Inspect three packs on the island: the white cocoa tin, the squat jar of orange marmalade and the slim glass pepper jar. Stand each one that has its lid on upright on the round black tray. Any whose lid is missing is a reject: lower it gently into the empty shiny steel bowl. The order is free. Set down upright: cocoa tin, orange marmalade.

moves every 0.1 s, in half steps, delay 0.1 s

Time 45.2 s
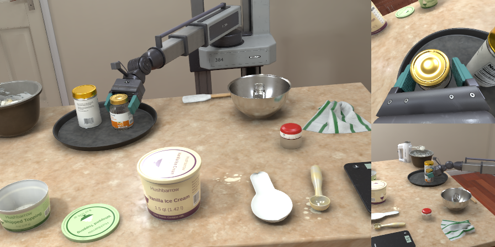C527 R432666608466543416407500537082e462644670

hold
hold
hold
hold
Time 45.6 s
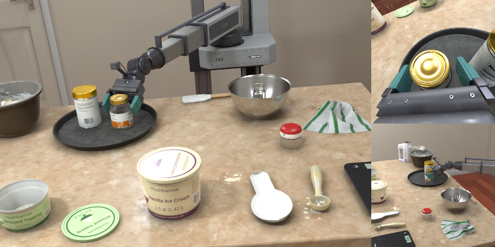C527 R432666608466544417407500538094e461644669

hold
R500496500
R500488500e500488502
R500474500e500476502
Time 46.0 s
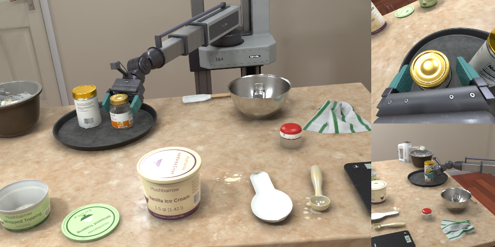C527 R432665608466544417407500538094e461644669

R500462500e500462502
R500450500e502454502
R500440500e501452504
R500440500e501452504
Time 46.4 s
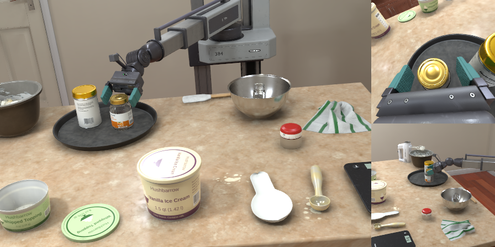C527 R432657608466544417407500538094e461637669

R500442502e502452502
R500444500e502452502
R500446500e500452502
R500446500e500452500
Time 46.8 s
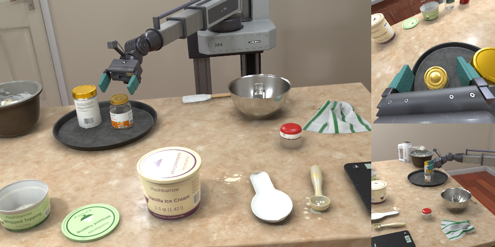C527 R432646608466542416407500538094e462627670

R500444500e500452502
R500444500e500452502
R500444500e500452500
R500448500e500452500
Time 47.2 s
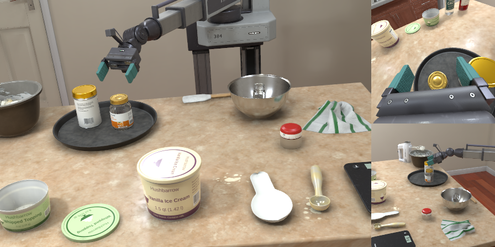C527 R432636608466542416407500538094e462617670

R500448500e500452500
R500454500e500452498
R500464500e498460498
R500480500e500478498
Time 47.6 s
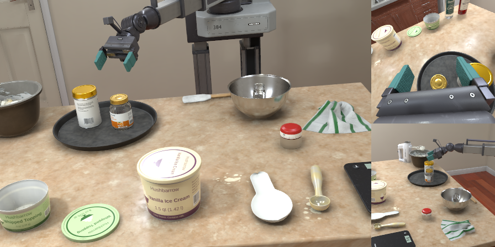C527 R432627608466543417407500538094e461607670

hold
hold
hold
hold
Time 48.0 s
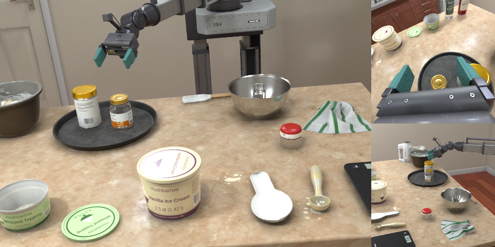C527 R432626608466544417407500538094e461604669

hold
hold
hold
hold
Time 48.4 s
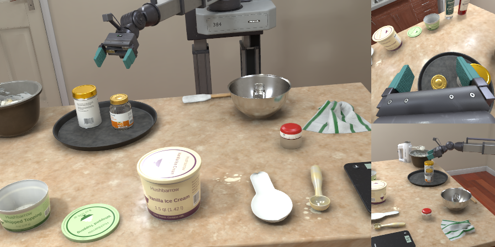C527 R432626608466544417407500538094e461604669

hold
hold
hold
hold
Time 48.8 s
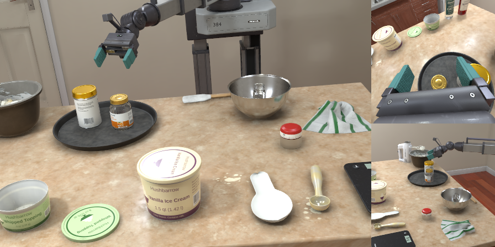C527 R432626608466544417407500538094e461604669

hold
hold
hold
hold
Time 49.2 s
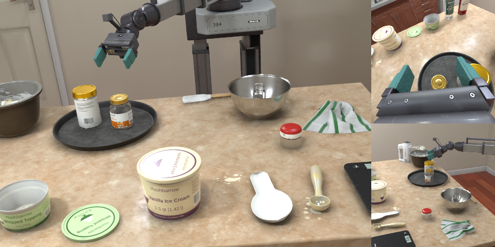C527 R432626608466544417407500538094e461604669

done
